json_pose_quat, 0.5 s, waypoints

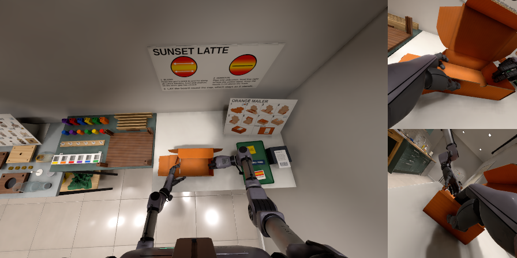R 305 -130 44, -1 50 -87, -13 86 50, 11, tips 16 39 121, 22 66 125, 5 64 125, -12 46 59, -28 41 51. L 239 68 52, 17 -79 -59, -96 -26 6, 66, tips 23 -44 125, 29 -131 105, 5 -120 112, -19 -133 102, -45 -125 81. Base. Camera 216 -1 976, 36 -1 -93, -2 -100 0
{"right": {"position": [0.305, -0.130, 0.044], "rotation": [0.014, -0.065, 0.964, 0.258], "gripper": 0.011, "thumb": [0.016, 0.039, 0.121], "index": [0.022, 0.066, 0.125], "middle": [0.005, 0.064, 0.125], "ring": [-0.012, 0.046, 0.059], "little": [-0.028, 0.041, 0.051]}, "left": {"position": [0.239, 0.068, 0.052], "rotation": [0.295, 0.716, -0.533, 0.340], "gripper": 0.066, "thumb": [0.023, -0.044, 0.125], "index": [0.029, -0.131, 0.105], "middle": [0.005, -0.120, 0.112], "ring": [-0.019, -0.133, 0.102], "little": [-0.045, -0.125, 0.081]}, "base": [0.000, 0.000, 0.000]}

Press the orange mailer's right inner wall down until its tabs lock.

{"right": {"position": [0.303, -0.129, 0.042], "rotation": [0.008, -0.067, 0.963, 0.261], "gripper": 0.001, "thumb": [0.019, 0.066, 0.107], "index": [0.020, 0.045, 0.117], "middle": [0.005, 0.049, 0.117], "ring": [-0.012, 0.044, 0.058]}, "left": {"position": [0.241, 0.067, 0.052], "rotation": [0.297, 0.716, -0.531, 0.343], "gripper": 0.031, "thumb": [0.028, -0.080, 0.107], "index": [0.029, -0.130, 0.105], "middle": [0.005, -0.119, 0.113]}}
